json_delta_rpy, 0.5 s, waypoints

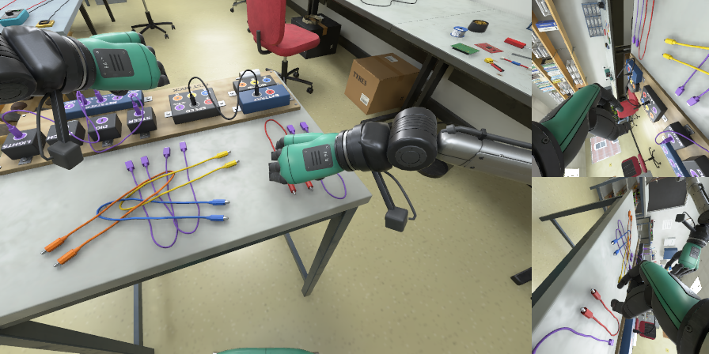R 464 -42 53, 62 21 -76, -27 96 4, 13, tips 15 27 124, 15 67 125, 7 43 74, -10 41 66, -21 40 60. L 564 213 180, 78 30 -56, -34 94 2, 13, tips 15 -27 125, 15 -67 126, 6 -43 74, -10 -41 66, -22 -39 60. Base. Head 0 40. Camera 163 -4 400, 64 0 -77, 0 -100 0

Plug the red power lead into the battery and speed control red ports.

{"right": {"position": {"x": -0.3, "y": 2.5, "z": 1.4}, "rotation": {"roll": -0.2, "pitch": 0.0, "yaw": 0.0}, "grip": 0.14, "index": {"index_x": -0.9, "index_y": 0.2, "index_z": -0.2}, "middle": {"middle_x": -0.1, "middle_y": 0.1, "middle_z": -0.2}, "ring": {"ring_x": 0.0, "ring_y": 0.0, "ring_z": 0.1}, "little": {"little_x": 0.2, "little_y": 0.0, "little_z": 0.0}}, "left": {"position": {"x": -0.8, "y": 3.3, "z": -0.3}, "rotation": {"roll": -0.2, "pitch": -0.1, "yaw": 0.0}, "grip": 0.14, "thumb": {"thumb_x": 0.0, "thumb_y": -0.1, "thumb_z": 0.0}, "index": {"index_x": -0.7, "index_y": -0.3, "index_z": -0.1}, "middle": {"middle_x": -0.3, "middle_y": 0.2, "middle_z": -0.4}, "little": {"little_x": 0.1, "little_y": 0.0, "little_z": 0.1}}, "base": {"forward": 2.9, "left": -18.5, "turn_left": 0.0}, "head": {"pan": 0.1, "tilt": -0.1}}
